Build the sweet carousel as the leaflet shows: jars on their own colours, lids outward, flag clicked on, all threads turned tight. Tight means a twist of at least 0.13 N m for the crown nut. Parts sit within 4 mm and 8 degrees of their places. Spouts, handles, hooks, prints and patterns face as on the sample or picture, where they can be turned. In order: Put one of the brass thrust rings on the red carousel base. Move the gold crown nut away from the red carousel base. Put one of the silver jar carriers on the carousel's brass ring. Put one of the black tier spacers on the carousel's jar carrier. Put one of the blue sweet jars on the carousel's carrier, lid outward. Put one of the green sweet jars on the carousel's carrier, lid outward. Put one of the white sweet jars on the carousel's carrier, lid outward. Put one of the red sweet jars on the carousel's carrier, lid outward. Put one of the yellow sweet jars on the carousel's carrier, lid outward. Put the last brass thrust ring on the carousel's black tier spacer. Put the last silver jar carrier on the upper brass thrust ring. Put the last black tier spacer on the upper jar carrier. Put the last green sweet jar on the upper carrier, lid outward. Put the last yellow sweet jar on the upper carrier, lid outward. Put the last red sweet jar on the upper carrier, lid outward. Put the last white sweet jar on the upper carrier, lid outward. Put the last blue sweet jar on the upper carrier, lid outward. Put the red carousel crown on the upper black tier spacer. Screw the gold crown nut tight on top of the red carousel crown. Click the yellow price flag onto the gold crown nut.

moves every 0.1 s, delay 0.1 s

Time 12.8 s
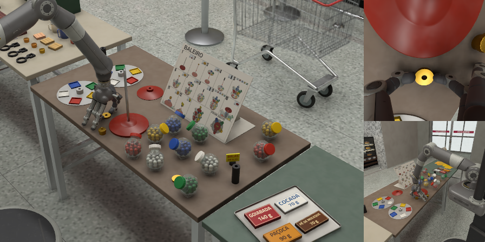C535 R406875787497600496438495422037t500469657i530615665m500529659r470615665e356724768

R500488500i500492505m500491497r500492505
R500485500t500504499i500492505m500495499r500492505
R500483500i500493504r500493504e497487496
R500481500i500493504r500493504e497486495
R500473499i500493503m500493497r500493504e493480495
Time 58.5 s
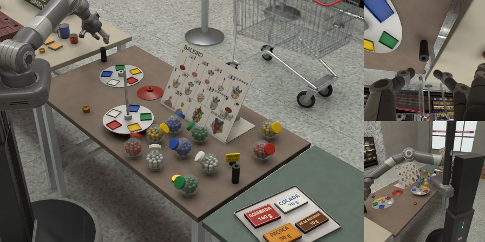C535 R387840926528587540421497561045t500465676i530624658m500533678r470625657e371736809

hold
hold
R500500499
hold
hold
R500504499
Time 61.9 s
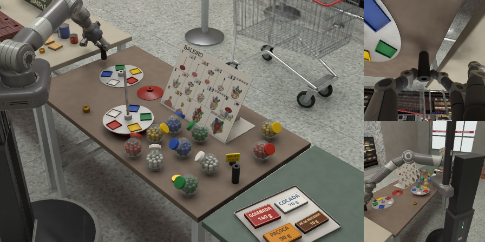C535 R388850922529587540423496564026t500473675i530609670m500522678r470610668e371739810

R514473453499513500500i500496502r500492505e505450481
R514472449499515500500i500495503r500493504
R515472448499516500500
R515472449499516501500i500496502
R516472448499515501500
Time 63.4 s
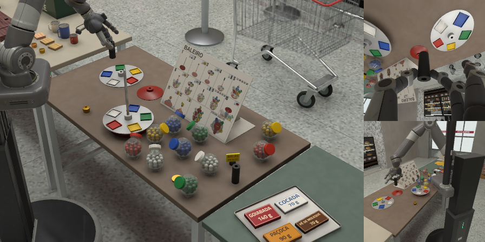C535 R413802837549587505497496600026t500473675i530598675m500522678r470597676e366673760

R516472449499516500500
R516472449499516500500
R516472449499515501500
R516472449499515501500
R516472449499516500500
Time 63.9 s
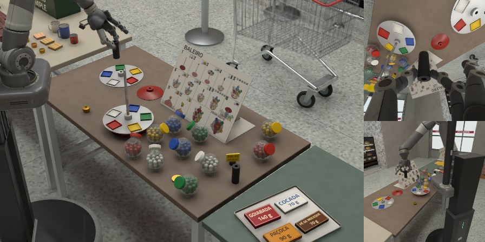C535 R421788811548587493523496597026t500473675i530598675m500522678r470597676e358665746

R516471449499516500500
R516471450499515500500
R516473452499514500500
R515475455499514500500
R512481463499512500500
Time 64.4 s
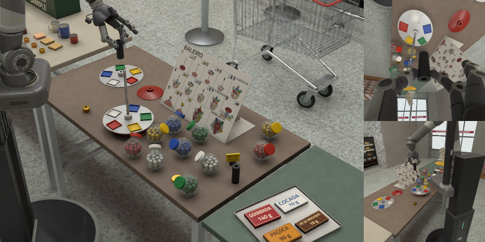C535 R430772780544587478551496586026t500473675i530598675m500522678r470597676e344660730

R509490472499509500500
R506499482499506500500
R503507492
R501508498
R500504500
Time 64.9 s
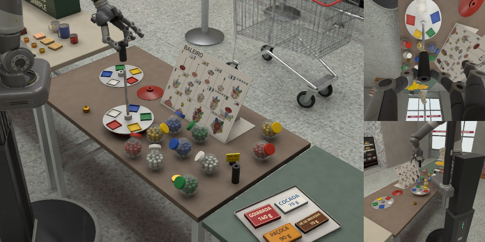C535 R434770769541587472561496579026t500473675i530598675m500522678r470597676e344660729

hold
hold
R500500500
hold
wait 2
R500505499
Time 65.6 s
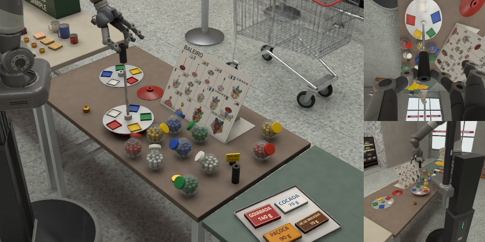C535 R434770769541587472561497579026t500473675i530598675m500522678r470597676e344660729

R501511499
R501514499501500500500
R501514499
R500513499
R500512499
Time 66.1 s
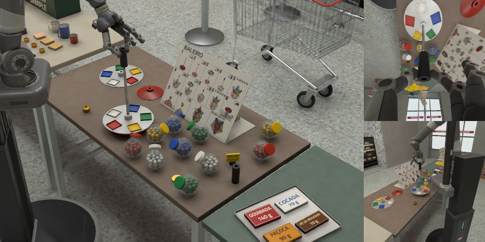C535 R434777768541587473561496579026t500473675i530598675m500522678r470597676e348660731

R500511500
R499511500
R499516500
R500522500
R500531500
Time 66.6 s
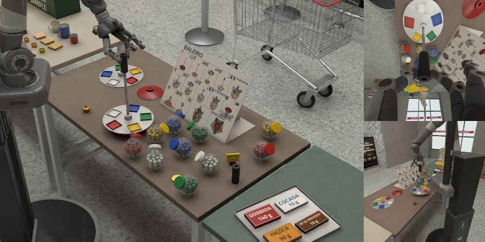C535 R434785768541587473561496579026t500473675i530598675m500522678r470597676e353662734

R500537500
R500541500
R500542500
R500542500
R499541500
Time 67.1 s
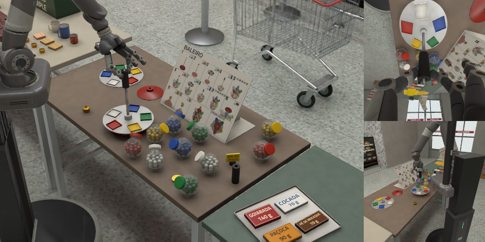C535 R434807768541587472562496579026t500473675i530598675m500522678r470597676e368668745

R499541500
R499541500
R500540500
R500538500
R500529500
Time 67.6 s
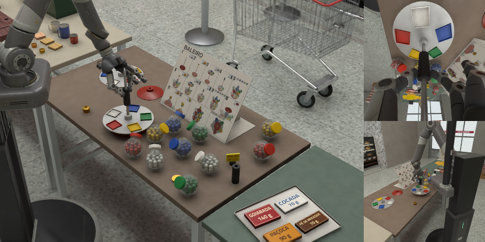C535 R434828768541587473561496579026t500473675i530598675m500522678r470597676e380677756

R499520500
R499513500
R500509500
R500505500
hold
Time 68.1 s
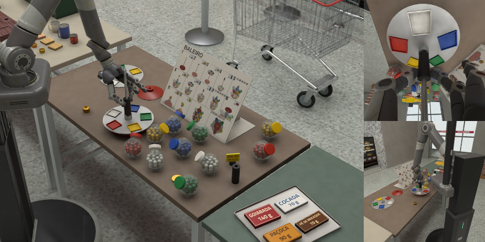C535 R434839768541587473561496579026t500473675i530598675m500522678r470597676e386685763

hold
hold
Ri500499500m500485495r500499500
Rt500504501i500498501m500492499r500498500
Rt500479508i500496501m500515505r500497501
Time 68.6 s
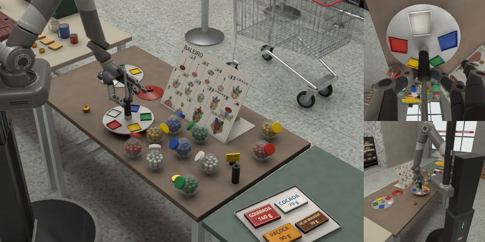C535 R434839768541587473561496579026t500474676i530597676m500523678r470596676e386685763

Rt500451506i500495502m500544505r500496501
Rt500439498i500495502m500561500r500496502
Rt500453493m500541497
Rm500523495
Rm500513496
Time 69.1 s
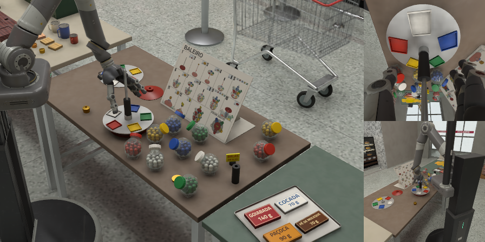C535 R434839768541587473561496579145t500412678i530591678m500581681r470591678e386685763

Rt500497499
R500499500t500501499i500495500m500499498r500495500
R497496502t500510499i500487500m500489499r500488500
R494491503t500510500m500489500r500489500
R492480505t500510499i500489499m500489499r500489499
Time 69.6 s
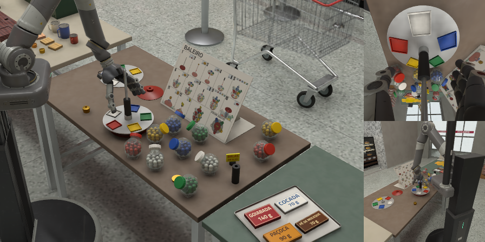C535 R433838769541587473561496579140t500416676i530581679m500580678r470582679e386685763

R492469506t500507500i500489500m500488500r500489500
R495458503t500506500i500488500m500488500r500489500
R501450500500499501500t500506500i500488500m500487500r500488500
R511450498501496502500t500507499i500488500m500489500r500489500
R520456497501493503500t500508499i500495500m500495500r500490500
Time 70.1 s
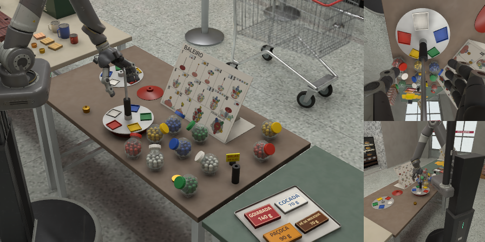C535 R432814771541588475559496581108t500428676i530562678m500560678r470562678e371670748

R525467497501491503500t500509499i500495500m500496500r500495500
R525479498502491503500t500510500m500498500r500497500
R520488498501493502500t500499500i500499500r500499500
R514493498501494502500t500504501i500496500m500496500r500495500
R516496496501493503500t500505500i500499500m500499500r500499500
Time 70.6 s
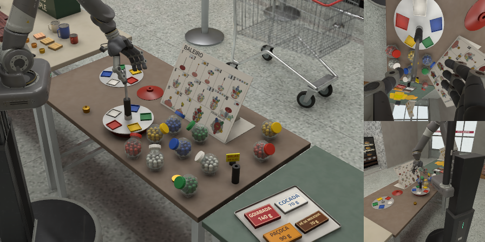C535 R443803770539591484546496589097t500435676i530557678m500556678r470556678e367666738

R523497492501490503500t500505500i500498500m500499500r500499500
R529501484502486505500t500510500i500496500m500497500r500497500
R532506478502484506500t500501500i500499500m500500501r500500499
R533511473502483506500t500501500i500501500m500502500r500502500
R532516470502482507500
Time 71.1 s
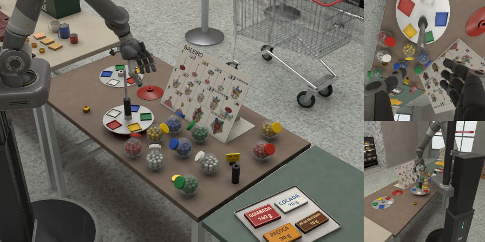C535 R459805761533594496521497598089t500442676i530555678m500555678r470555678e377669729

R531519467501482507500
R531523463500481507500e538524456
R531526461500480507500e539530452
R531528460500480507500e536535455
R530529461499480507500
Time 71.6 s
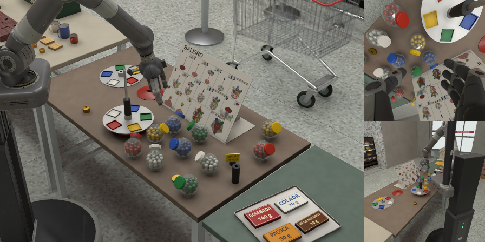C535 R474817743520598505489497599091t500442676i530556678m500556678r470556678e394679710

R530529461498480506500
R530529461498481506500
R529529462497481506500
R527527464496482506500
R523522470496485504500
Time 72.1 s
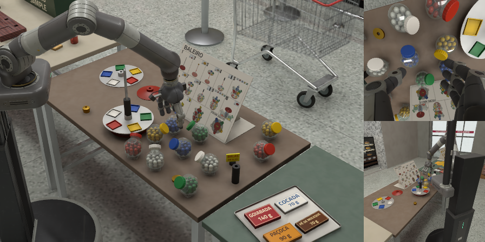C535 R490833721504600506453497588091t500442676i530556678m500556678r470556678e411703692

R518517477497488503500
R512511485498492502500
R507507491498495500500
R503503497499498500500
hold
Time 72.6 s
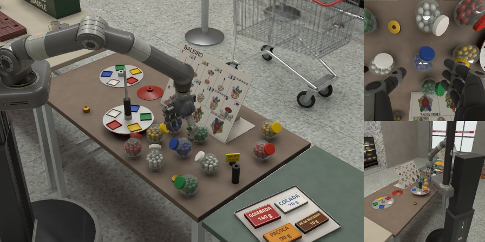C535 R498841712498600502439497579091t500442676i530556678m500556678r470556678e419717691

R500499500
hold
hold
R500505500
R501512500
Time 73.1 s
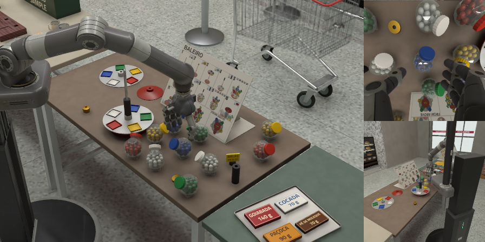C535 R498841712498600502439497579091t500442676i530556678m500556678r470556678e419717691

R501523501
R500531501
R500535501500499499500
R500533501
R500524500
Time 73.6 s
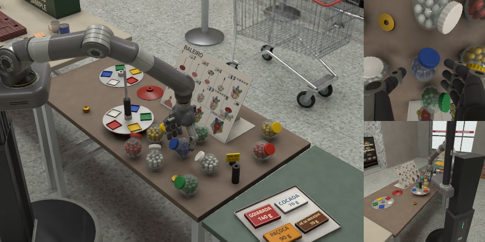C535 R498856712498600502439497579091t500442676i530556678m500556678r470556678e422726691

R500514500
R500506500
hold
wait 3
Rt500504500i500495500m500495500r500495500
hold
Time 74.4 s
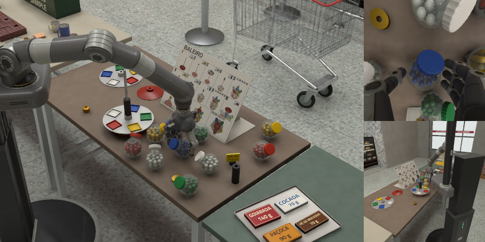C535 R498861712499600502439498579091t500442676i530556678m500556678r470556678e424731691

Rt500504500i500495500m500495500r500495500
Rt500504500i500495500m500495500r500495500
Rt500504500i500495500m500495500r500495500
Rt500504500i500495500m500495500r500495500
Rt500504500i500495500m500495500r500495500
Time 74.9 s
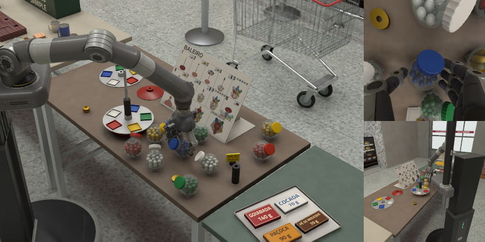C535 R498861712499600502439498579078t500447676i530548678m500549678r470549678e424731691

Rt500505500i500495500m500495500r500495500
Rt500499500i500495500m500499500r500495500
Ri500495500m500501500r500495500
Ri500495500r500495500
Ri500495500r500495500
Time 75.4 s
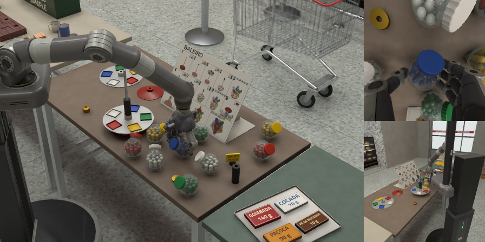C535 R498861712499600502439498579075t500448676i530541678m500547678r470541678e424731691

Ri500495500r500495500
Ri500495500r500495500
Ri500495500r500495500
Ri500500499r500494500
Rt500504500i500498500m500498500r500498500
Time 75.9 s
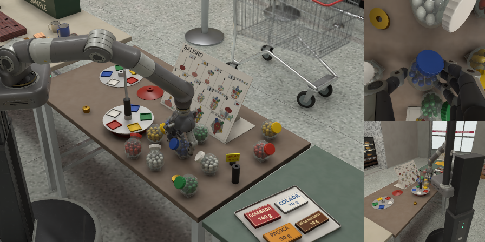C535 R498861712499600502439497579076t500448676i530535678m500547678r470535678e424731691

Rt500514498i500494498m500493499r500495498
Rt500524496i500489498m500488499r500490497
Rt500526495i500487497m500488498r500488496
R499497500t500526495i500486497m500487498r500486497
R500491500i500486497
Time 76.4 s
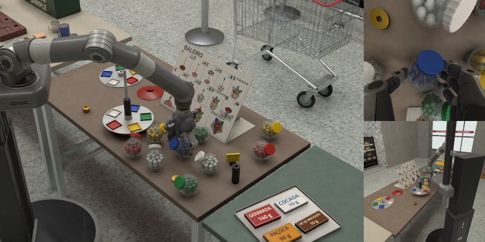C535 R498861712499600502439497579071t500451676i530534678m500545678r470533678e424731691

R501481500m500487498
R500469500t500526495
R499462502500501500500
R498463506500503501500
R494468517500510501500
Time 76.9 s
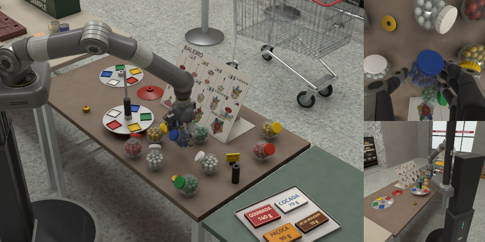C535 R498846713499600502440497580071t500451676i530534678m500545678r470533678e420720692

R490472532500518500500
R486476543500525500500e494475521
R484480549500529500500e495478525
R483484550500530501500
R483486551500530501500
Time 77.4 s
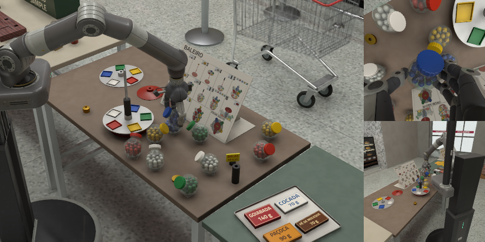C535 R490834736500600503484497599071t500451676i530534678m500545678r470533678e416706704

R483486552500530500500
R482485552500530500500
R482486550500530500500
R482488549501530500500
R480490547501530501500
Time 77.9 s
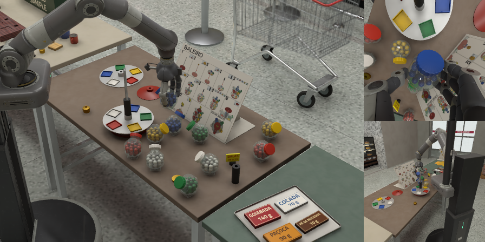C535 R481827765502600502541497591071t500451676i530534678m500545678r470533678e412697724

R477492543500530501500
R474496538500531500500
R470500534500531500500
R466505527500530500500
R460512519500530500500
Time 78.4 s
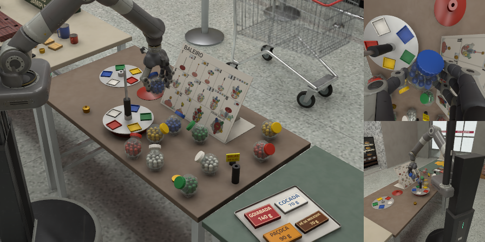C535 R465827785502600501585498553071t500451676i530534678m500545678r470533678e405692741

R455518511500530500500
R452523504500528500500
R456525500500525500500
R465525499500520500500
R477521499500513500500
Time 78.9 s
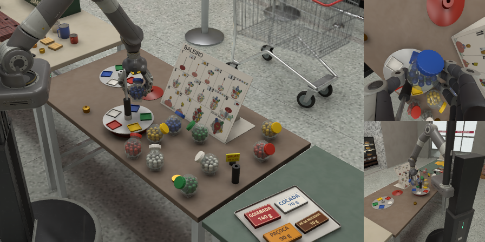C535 R442840788503600499600497505071t500451676i530534678m500545678r470533678e397689753

R489516500
R497509500
R500502500
hold
R500498500500501500500
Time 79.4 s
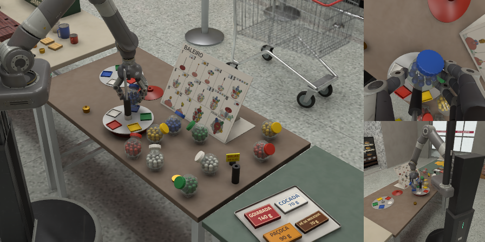C535 R439845788503600499600497501071t500451676i530534678m500545678r470533678e398691756

hold
hold
hold
R499503499501500500500
R499507500502501501500
R499509500
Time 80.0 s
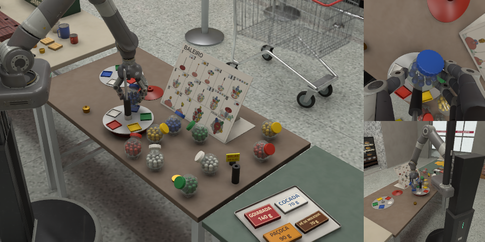C535 R439847788502600500600498499071t500451676i530534678m500545678r470533678e399692756

R500508500
R500506499
R500504500
R500502500
hold
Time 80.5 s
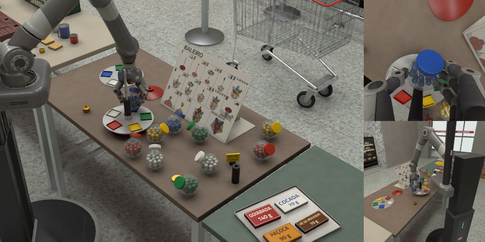C535 R439851788502600501600498499070t500451676i530534678m500545678r470533678e401695757

hold
hold
R500499500501500500500
hold
hold
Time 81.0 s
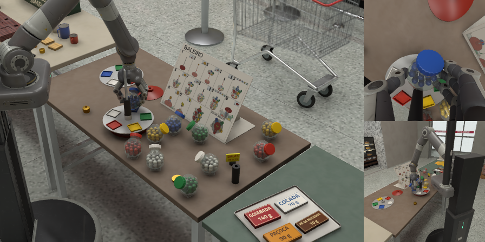C535 R439851788502600501600498499070t500451676i530534678m500545678r470533678e401695757

hold
R500501499t500513499i500493499m500493500r500493499
Rt500499500i500499500m500499500r500499500
Rt500498500i500501500m500501500r500501500
Rt500498500i500503500m500503500r500503500
Rt500497500i500504500m500504500r500504500
